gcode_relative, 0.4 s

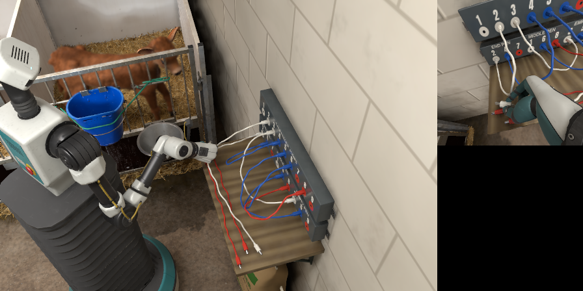R 480 -276 109, 57 44 -70, 46 -87 -18, 2, tips 15 34 124, 16 57 127, 7 45 63, -10 42 56, -22 42 51. Base. Camera -338 -1050 1350, 50 45 -74, 62 -79 -5

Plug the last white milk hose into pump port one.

G91 G1 X-14.3 Y-17.0 Z49.0 A3.1 B3.9 C-15.1 S0.0
